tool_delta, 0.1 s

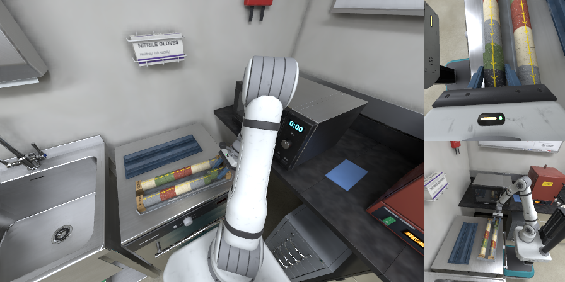R 27 608 443, -58 78 -24, -40 -1 92, 47. Base. Camera 673, 0 67 74, 100 0 0

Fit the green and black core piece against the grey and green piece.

R488500515500500500490 B500500500
